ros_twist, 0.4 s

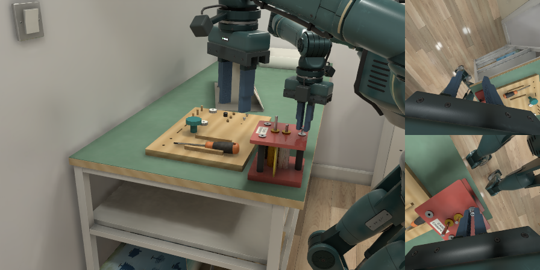R 278 7 943, 1 0 -100, -91 41 -1, 9. L 423 345 1105, 0 -1 -100, 69 -73 0, 46. Base. Camera 351 989 1310, 18 -90 -39, -98 -20 1

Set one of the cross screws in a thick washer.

right_twist: {linear: {x: -0.001, y: 0.000, z: -0.011}, angular: {x: 0.00, y: 0.00, z: 0.00}}
right_gripper: {position: 0.000}
left_twist: {linear: {x: 0.000, y: 0.000, z: 0.000}, angular: {x: 0.00, y: 0.00, z: 0.00}}
left_gripper: {position: 0.046}
cmd_vel: {linear: {x: 0.000, y: 0.000}, angular: {z: 0.000}}
